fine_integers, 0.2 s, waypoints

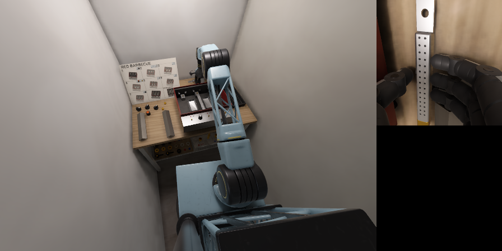R 902 -32 16, -21 -1 -98, 97 9 -21, 28, tips 0 -55 175, 30 -4 167, 0 -4 167, -30 -3 168. Base. Camera 9 195 796, 53 -7 -84, -13 -99 0
90232,-3237,1619,-20050,-22070,2252,2759,0,-5465,17480,3034,-355,16722,0,-376,16727,-3034,-347,16758,0,0,0

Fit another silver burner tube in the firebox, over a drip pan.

90250,-3234,1297,-20084,-22124,2242,2580,0,-5265,17580,3034,-395,16730,0,-415,16735,-3034,-369,16743,13,0,-3
